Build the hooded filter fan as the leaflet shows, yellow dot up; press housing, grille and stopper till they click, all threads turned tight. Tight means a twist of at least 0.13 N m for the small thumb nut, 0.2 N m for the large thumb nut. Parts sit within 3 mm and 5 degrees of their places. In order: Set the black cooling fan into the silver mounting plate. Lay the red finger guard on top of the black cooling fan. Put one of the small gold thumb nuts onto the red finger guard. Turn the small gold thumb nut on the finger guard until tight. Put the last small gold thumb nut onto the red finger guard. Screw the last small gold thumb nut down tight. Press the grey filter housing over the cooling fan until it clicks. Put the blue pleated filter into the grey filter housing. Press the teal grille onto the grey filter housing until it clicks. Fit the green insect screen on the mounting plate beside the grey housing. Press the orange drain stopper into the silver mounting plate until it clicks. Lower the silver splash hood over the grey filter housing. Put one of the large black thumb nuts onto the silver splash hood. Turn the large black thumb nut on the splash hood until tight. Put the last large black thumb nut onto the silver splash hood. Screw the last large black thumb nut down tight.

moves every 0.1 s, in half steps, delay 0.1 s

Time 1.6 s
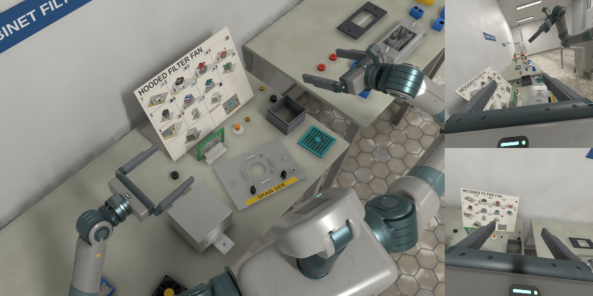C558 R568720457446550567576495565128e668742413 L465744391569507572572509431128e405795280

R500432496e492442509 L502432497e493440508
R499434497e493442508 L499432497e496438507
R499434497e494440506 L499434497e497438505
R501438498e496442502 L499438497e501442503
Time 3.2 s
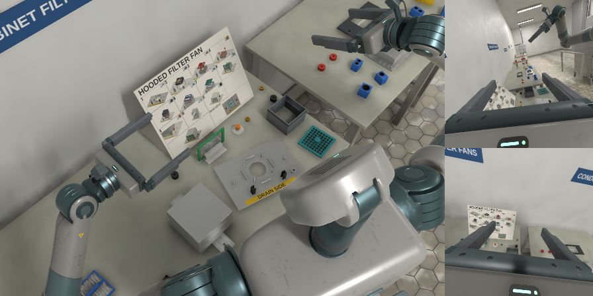C558 R568683457446550567576495565128e668706414 L465708391569507572572509431128e405759280

R499448497e502448497 L499448497e505448499
R502460497e504458493 L499460497e507458495
R502474497e506474494
L502488497
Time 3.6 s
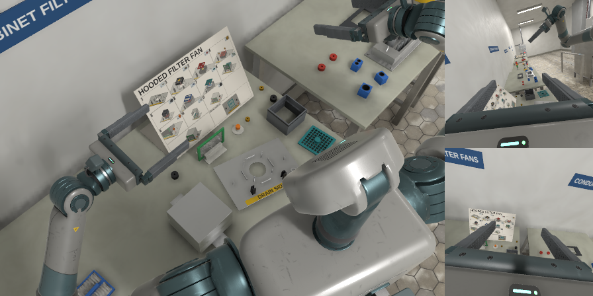C558 R568675457446550567576495565128e668698413 L465700391569507572572510431128e405751280

hold
L501496498
hold
hold
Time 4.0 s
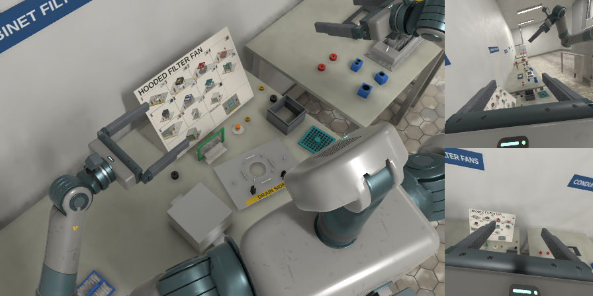C558 R569674457446550567576495565128e669696413 L465699391569507572572509431128e406749280

hold
hold
B500501507
R499498497 B499502521
B498504539
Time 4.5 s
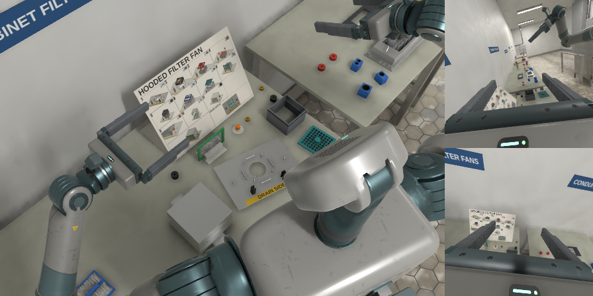C558 R568674457445550567576495565128e668696413 L464698391569507572572509431128e406749279

B497506554
B496507564
B496508569
B496508569
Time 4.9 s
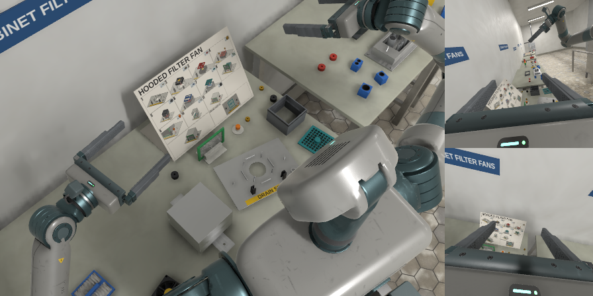C558 R548674457438550560568496574128e649696427 L453698379560507580579509440128e408749257

B497507563
B497505552
B498503537
B499502520
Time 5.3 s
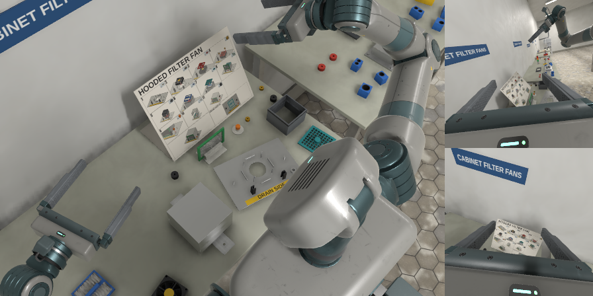C558 R515674450428550548553495585128e621696441 L436699356543507590589509456128e415749230

hold
hold
hold
hold
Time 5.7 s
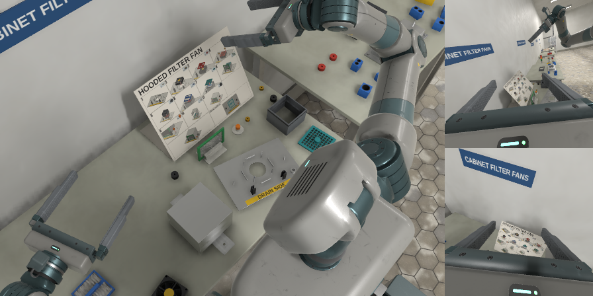C558 R507674448425550544548495588128e616696443 L433698350539507592591509461128e417749225

hold
R468524479500494500500
R433552463499486497500
R398582445498476496500
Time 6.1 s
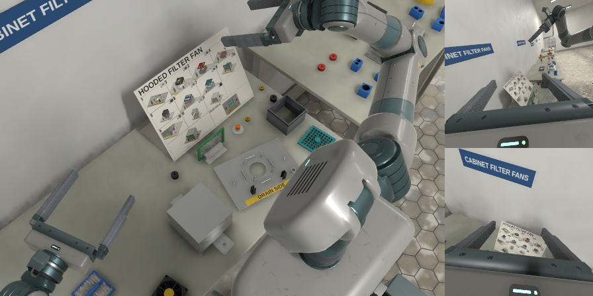C558 R507674448425550544548495588128e615696443 L433698350539507592591509461128e417749225

R378598435496470495476
R375608424496466495500
R379614413497462494500
R390618403497460494500
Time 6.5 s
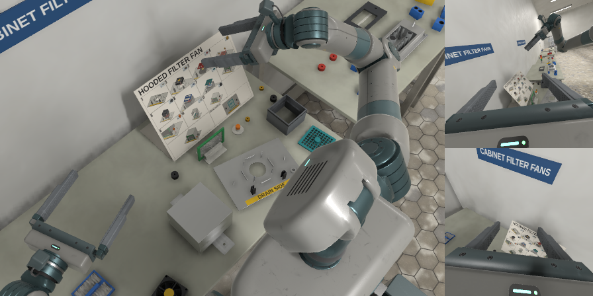C558 R489689439421553532535496594104e601707446 L433699351539507592591509461128e417749225

R398622396499458495500
R407626390497456494500
R414628385497454494500
R425628379498452492500
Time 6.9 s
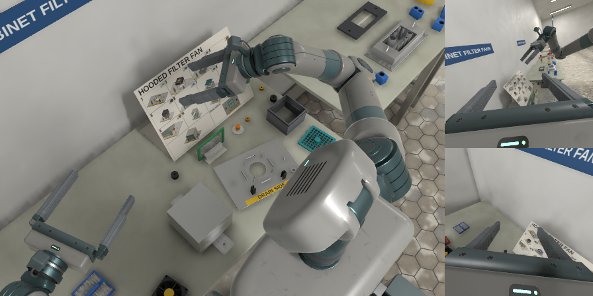C558 R472708424418556513513496599104e588722443 L433698350539507592591509461128e417749225

R432628374498452492500
R440628372500452493500
R449630370500452493500
R455630367500452493500
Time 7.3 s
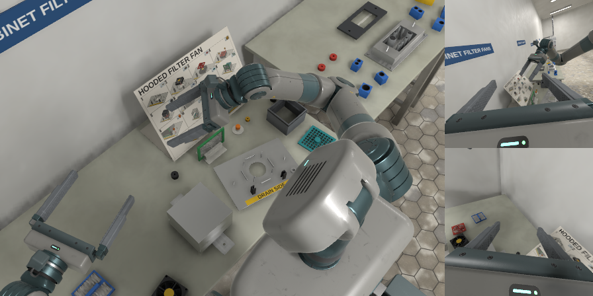C558 R460728405420560492488497599104e580735437 L433698350539507592591509461128e417749225

R463630365501450491500
R470628362501450491500
R477628361502452492500
R487628360502454492500e457550454
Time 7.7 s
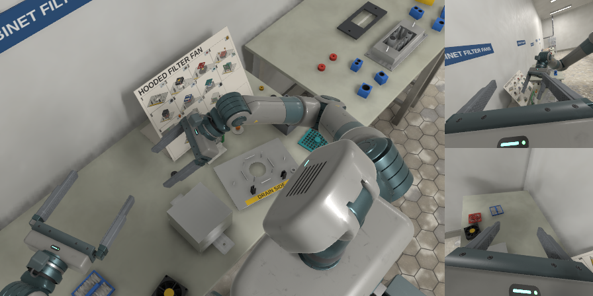C558 R454749384428563471462498592104e573746429 L433698350539507592591509461128e417749225

R495628358502454492500
R507624358502456492500
R517622357503456495500
R529618355503458495500
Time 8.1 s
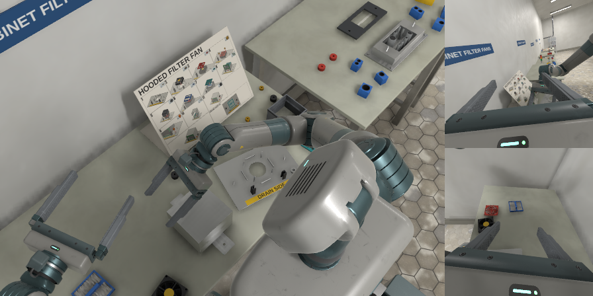C558 R452769362440566456440499580104e566754422 L433698350539507592591509461128e417749225

R538616356503460495500
R543614356503464495500
R541612362503466495500
R528604382505474496500
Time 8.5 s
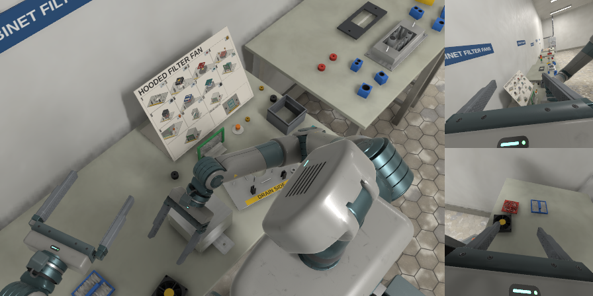C558 R456788340453569445424500565104e563762412 L433698350539507592591509461128e417749225

R514586409504480498500
R504556442
R503530472
hold
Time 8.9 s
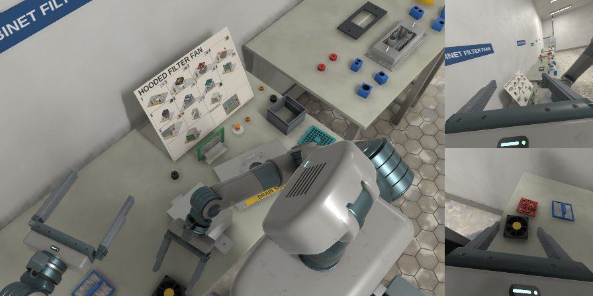C558 R460803324461571441416500555104e560768403 L433698350539507592591509461128e417749225

hold
hold
hold
hold
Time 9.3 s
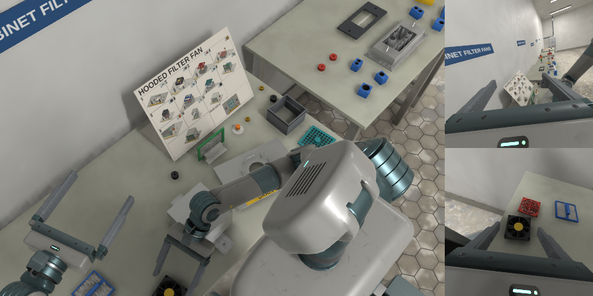C558 R460804322462571441416500554104e560768402 L433698350539507592591509461128e417749225

hold
hold
R504496500
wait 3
R495520488
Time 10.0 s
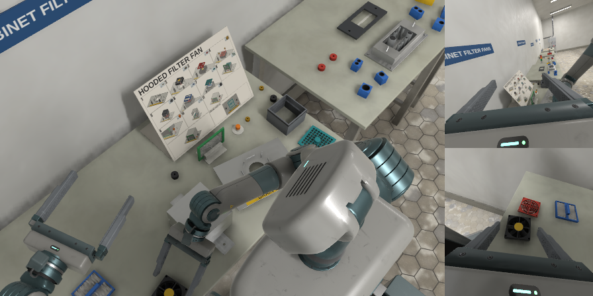C558 R460804322462571441416500554104e560768402 L433698350539507592591509461128e417749225

R486540476
R481552468
R480550467
R488534477
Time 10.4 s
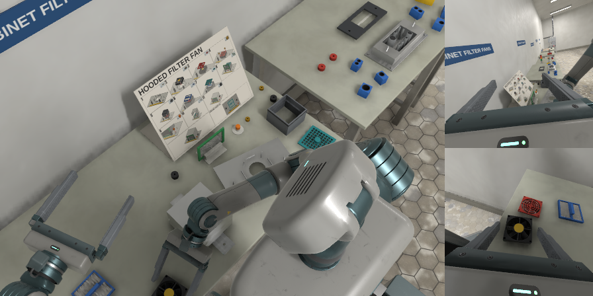C558 R458810319462571441416500554104e558770399 L433698350539507592591509461128e417749225

R494518487
hold
hold
hold
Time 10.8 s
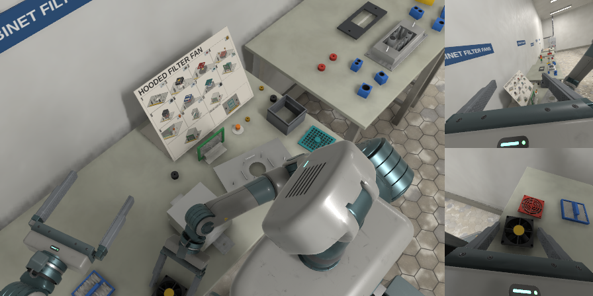C558 R456813317462571441416500554104e557771396 L433698350539507592591509461128e417749225

R503498499500500500465
hold
hold
hold
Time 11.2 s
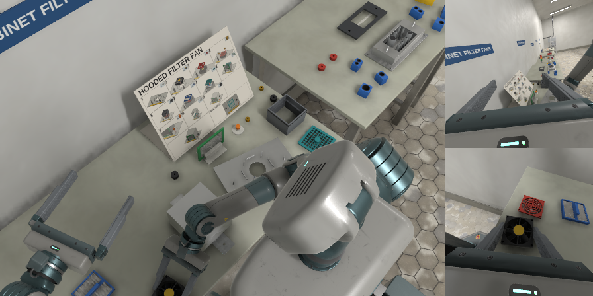C558 R456813317462571441416500554079e557772396 L433698350539507592591509461128e417749225

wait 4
R502462513
R499426530500502500500
R495394564500504500500
R490384596500508500500
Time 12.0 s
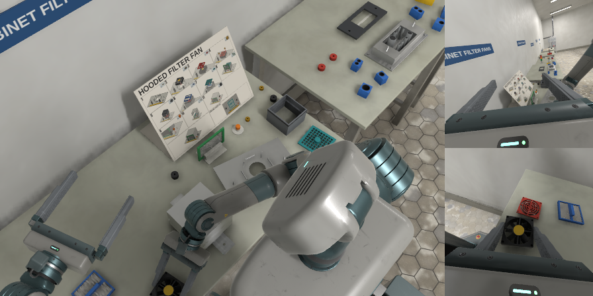C558 R456809318462571441416500554079e557771398 L433698350539507592591509461128e417749225

R489384621499510502500
R492390637499514502500
R499396643499514502500
R510404649500516500500
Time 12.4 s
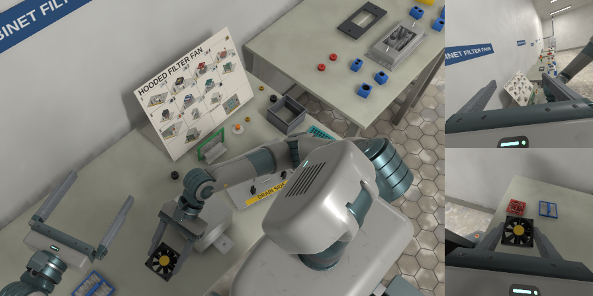C558 R454792335459571443419500559079e556763410 L433699350539507592591509461128e417749225

R524414653500516500500
R538424657500518500500
R554436657499518502500
R566446657499518502500
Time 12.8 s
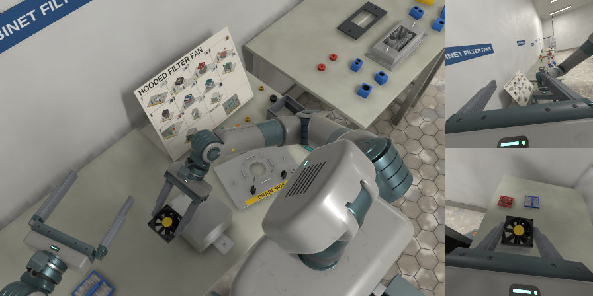C558 R457777362453571447425500567079e564752423 L433699350539507592591509461128e417749225

R579458653500518500500
R590468650500518500500
R601482645500520500500
R609492638500520500500
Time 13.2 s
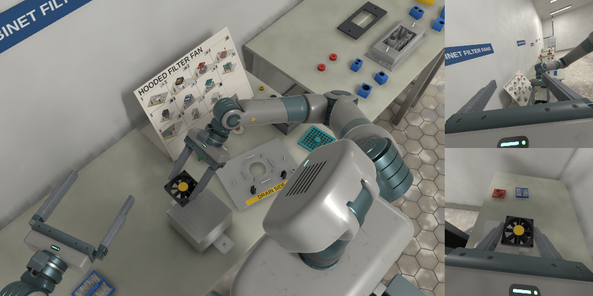C558 R468771386448571452432500574079e583742432 L433698350539507592591509461128e418749225

R620506628500518500500
R627518619500518500500
R636532605500518500500
R641546592500518500500
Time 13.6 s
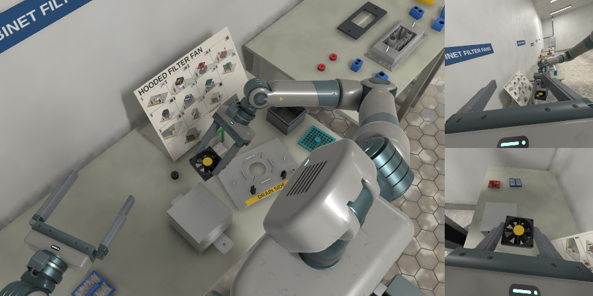C558 R484771404444570457439500579079e607730434 L433698350539507592591509461128e418749225

R645562573500516500500
R646574560501516498500
R639588547501514498500
R628598538501512498500
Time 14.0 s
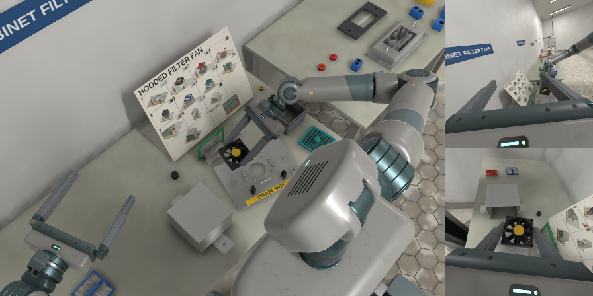C558 R509782419439570462448501585079e629717429 L433698350539507592591509461128e417749225

R600600526503510499500
R571592518
R540564507
R520536502501502498500
